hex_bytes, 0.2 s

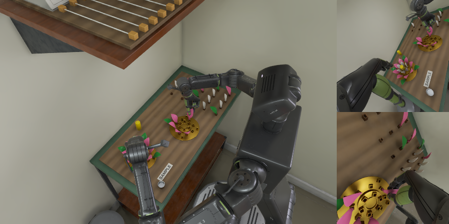R 86 1103 881, 1 85 -53, 52 45 73, 3, tips 15 37 125, 24 55 126, 6 56 125, -10 43 56, -22 42 51. L -150 882 486, 0 100 0, 31 0 -95, 96, tips 15 12 123, 21 -106 124, 4 -106 125, -13 -107 122, -28 -104 102. Base. Camera 1192, -3 78 63, 100 4 0

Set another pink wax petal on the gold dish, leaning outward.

8158178278087FE816FFF800800800800800800800800800800800800800800800800800800800800800000800800800800800800800800800800800800800800800800800800
